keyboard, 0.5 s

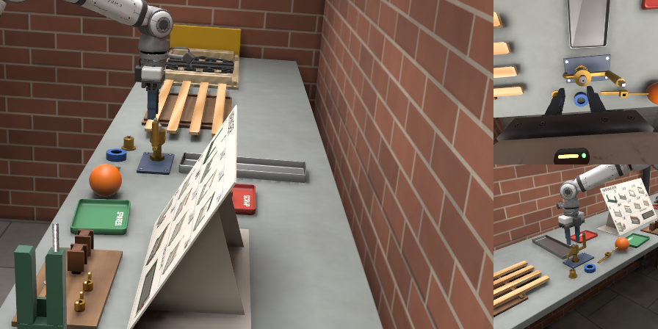R -201 509 1795, 0 100 0, 0 0 -100, 42. Camera 636, 2 33 94, 100 -7 0

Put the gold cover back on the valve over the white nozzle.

> a59 f43 w63
